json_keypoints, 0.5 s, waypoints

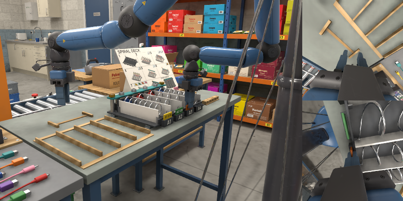R 286 -77 901, 0 -1 -100, 99 -12 0, 4. L 650 301 950, 0 0 -100, -48 88 1, 33. Base. Camera -141 920 1219, 51 -82 -27, -85 -53 1
{"right": {"points": [286.4, -76.1, 1021.0, 274.7, -75.4, 901.0, 298.1, -78.2, 901.0]}, "left": {"points": [650.5, 300.7, 1070.4, 637.5, 324.3, 950.6, 662.5, 278.1, 950.3]}, "base": [0.0, 0.0, 0.000]}

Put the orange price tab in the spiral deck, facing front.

{"right": {"points": [286.5, -76.1, 1020.4, 265.9, -74.3, 900.4, 307.2, -79.3, 900.4]}, "left": {"points": [650.7, 300.7, 1070.2, 637.6, 324.3, 950.4, 662.7, 278.1, 950.1]}}
